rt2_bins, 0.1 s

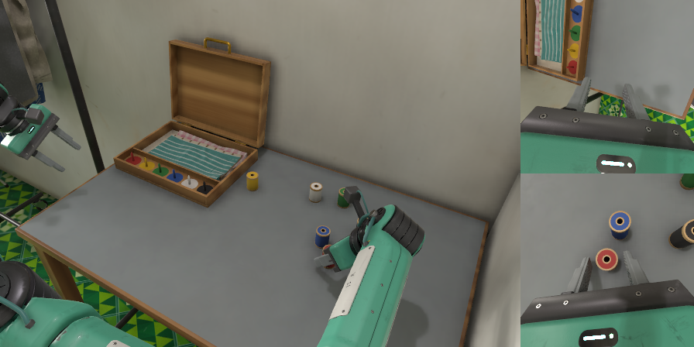R 461 -630 32, 34 48 -81, 81 -59 0, 51. L 456 -4 142, 40 -33 -86, -86 18 -47, 51. Base. Camera -117 -672 676, 75 26 -61, 33 -95 0

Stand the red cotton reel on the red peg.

0 129 129 128 128 128 128 137 128 128 128 128 128 128 137 128 128 128
